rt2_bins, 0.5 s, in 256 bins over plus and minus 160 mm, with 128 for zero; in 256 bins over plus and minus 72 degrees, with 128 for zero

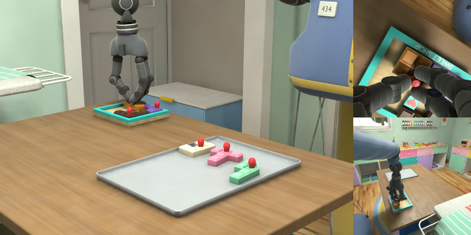R 590 -395 59, -4 2 -100, -50 86 3, 0, tips 0 -13 176, 15 12 178, -15 9 178. Camera 1444 832 408, -62 -74 -27, -77 64 -1

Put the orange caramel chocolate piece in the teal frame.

0 127 128 123 128 128 128 254 128 128 128 128 128 128 128 128 128
